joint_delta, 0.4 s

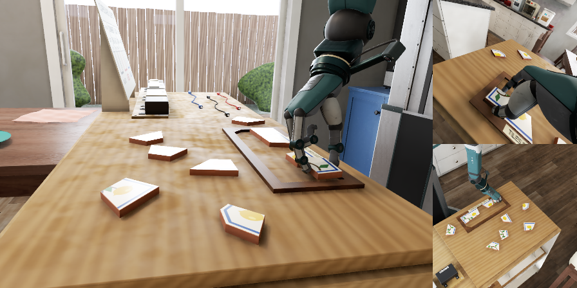R joints -32 77 106 -41 31, 451 282 43, -10 31 -95, 99 13 -6, 25, tips 15 17 124, 16 70 125, 7 44 68. Torso joints 936. Camera 726 674 203, -26 -92 -29, -96 26 3

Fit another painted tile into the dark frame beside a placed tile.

R501500481548510485t502505500i500495499m500500500
